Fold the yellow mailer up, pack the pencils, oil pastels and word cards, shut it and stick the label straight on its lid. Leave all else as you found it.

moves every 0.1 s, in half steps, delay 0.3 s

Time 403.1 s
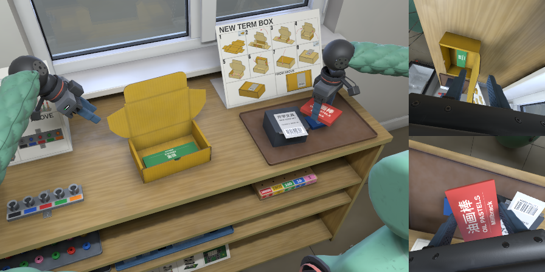C546 R598700471501600500431500427077e722654453 L424677441552582522458502591040e399647303

R383496473501456502500e375498547
R382498471500456500500e372498542
R380498472500460500500e370502535
R381500474499468503500e373506527
R383502473499472503500e373506520
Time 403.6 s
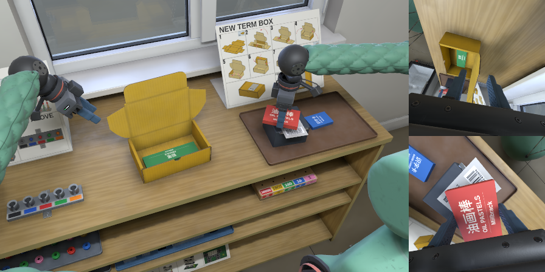C546 R561700463501600500474500403077e690651468 L424677441552582522458502591040e399647302

R380502472501474502500e367506514
R380502472501474502500e368506507
R383502473501474502500
R380502472501474502500
R386502474501476502500
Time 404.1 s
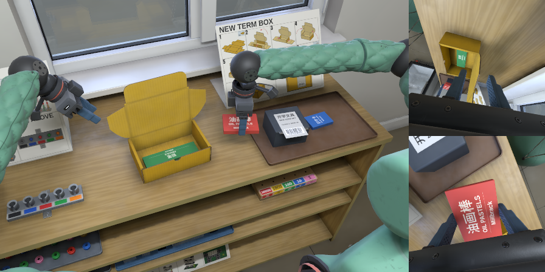C546 R528701456501600500504500400077e655650475 L424677441552582522458502591040e399647302

R384502475501476502500e373508481
R381500474501476502500e374502473
R386500474501476502500
R399500477501478502500
R432500486501486502500
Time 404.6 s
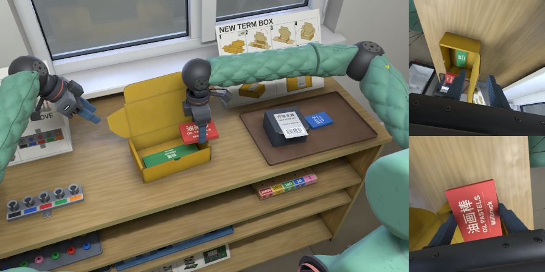C546 R494702449501600500529499404077e622651473 L424677441552582522458502591040e399647303

R471498494501494502500
hold
R505494501
hold
hold
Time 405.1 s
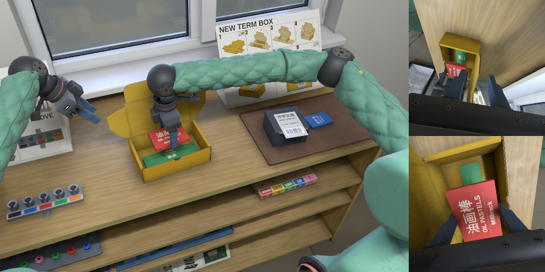C546 R474703444501600500542500409077e599652467 L424677441553582522458502591040e399647303

hold
R503496501
hold
hold
hold
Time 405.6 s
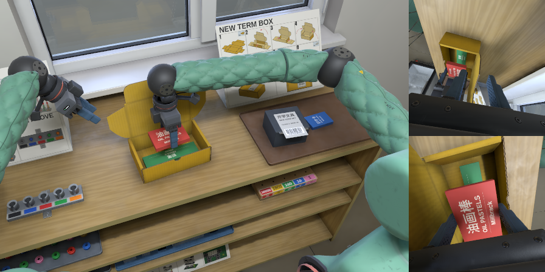C546 R475703445500600500542500409077e599652467 L424677441552582523458502590040e399647302

hold
R503546498e490528499
R503592498e491552501
R503588498
R502556499
R503526498
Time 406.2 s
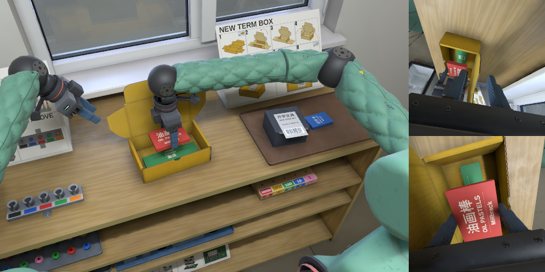C546 R475707445500600500541500409077e600654467 L424677441552582523458502591040e399647303

hold
R503498498
hold
R502498499500500500510
R502498499500500500509
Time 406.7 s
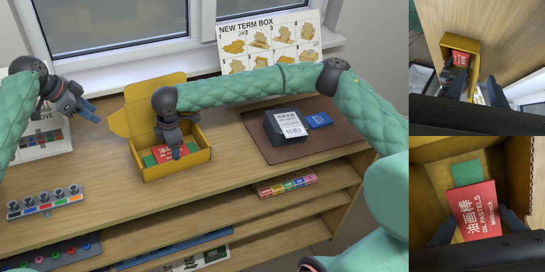C546 R475722445500600500541500409077e600662468 L424677441552582523458502591040e399648303

hold
hold
hold
hold
R502488499
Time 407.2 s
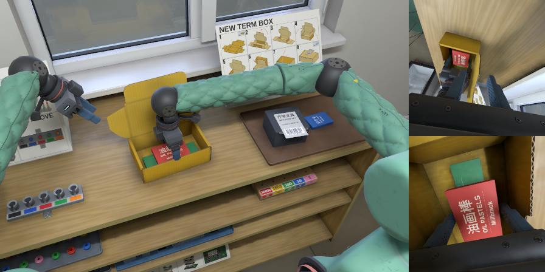C546 R475722445500600500541500409087e600662468 L424677441552582523458502591040e399648303

R504442500
R513398502
R549404513e536460510
R588432528e575470522
R611466537e597494527
R620488540e605506525
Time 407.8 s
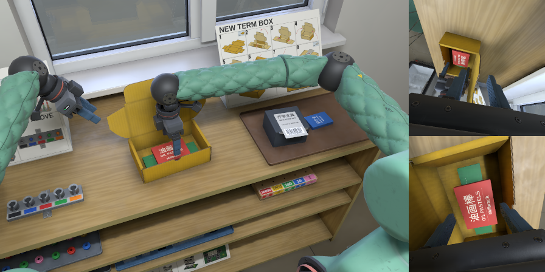C546 R477708445500600500542500409086e601657468 L424677441553582523458502591040e399648303

R625498541499502498500e610512522
R625498541e611512517
R624496539e617510511
R627498540e619514506
R624496539500502500500e617514499
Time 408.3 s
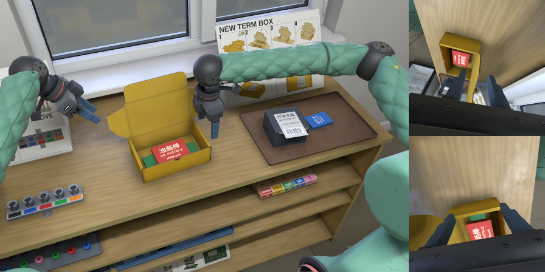C546 R508702456500600500541500409086e630652474 L424677441552582523458502590040e399648303

R624496539e616512493
R625498541499502498500e615510487
R624496539e612512482
R621496539e609514477
R624496539e612512470
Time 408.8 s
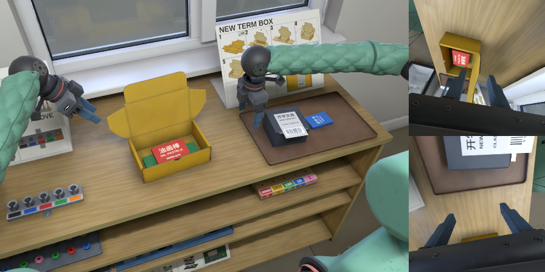C546 R542701466500600500540501408086e664654474 L425677441552582523458502591040e399648303

R624498539e609514465
R621496539500502500500e600512461
R621496539e600516457
R622496540e593516453
R610498536499502498500e576508456
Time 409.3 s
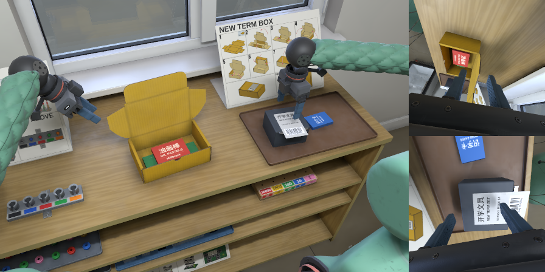C546 R575701477500600500539500408086e698656466 L425677441552582523458502591040e399648303

R597498532
R557496518
R521496504
R502498499
hold
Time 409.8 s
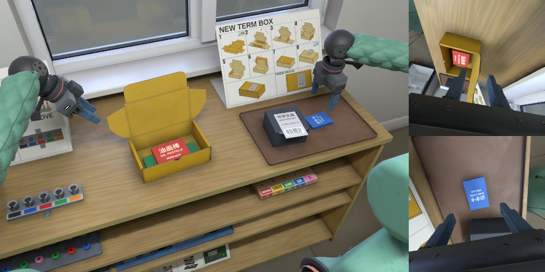C546 R603701487500600500538500408086e724658452 L424677441552582523457502590040e399649303

R501506497500500500482e494496506 Le500488512
R502542496e496510505
R501578497e494526506
R501590497
R502576499
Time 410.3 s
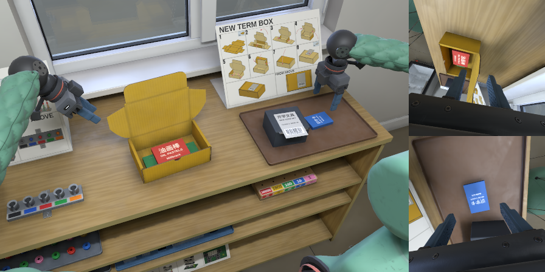C546 R605702487500600500538500407078e725658451 L424677441553582522458502591040e399648303

R502560496
R502542496
R502522499
hold
hold
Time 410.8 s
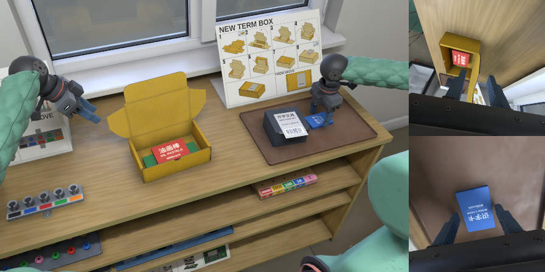C546 R605722487500600499538499408068e726666451 L424677441552582522458502591040e399648303

hold
R502498499501500502460
R502498499501500502460
R502498499500500500460
R502498499500500500460
R502498499500500500490
R502498499500500500490
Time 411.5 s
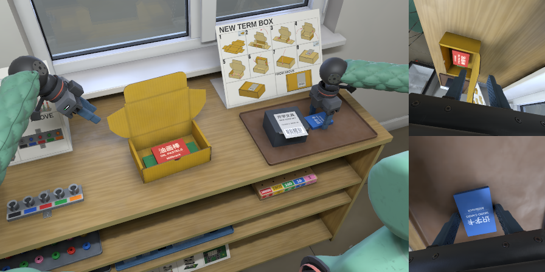C546 R605725487500600500538500408068e726667451 L424677441552582523458502591040e399648303

R502498499500500500490
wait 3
R502478499
R502440499
R498406497e486462508
R493388495
R465400488
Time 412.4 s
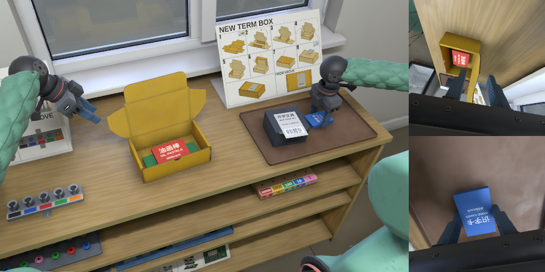C546 R605723487500600500538500408057e726667451 L424677441552582522458502591040e399648303

R424446472
R394478464e401486557
R383492461500498500500e388488558
R384494458e391488551
R384496458e386492547
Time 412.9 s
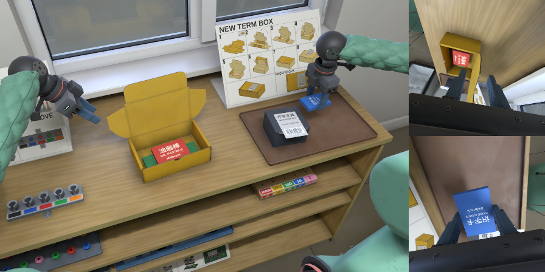C546 R592700483500600500538500408057e718657456 L424677441552582523457502590040e399647302

R384494458501498502500e382496543
R381496458e374496538
R384496458e375496531
R384498458e372502525
R385500460501498502500e375502519
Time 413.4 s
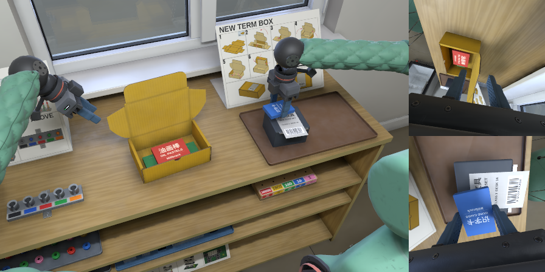C546 R563699473501600500539500408057e689653469 L424677441552582522458502591040e399647302

R382500459e369502513
R384502458e370502506
R387502459e373504499
R387502459e374506494
R385502460500498500500e370508487
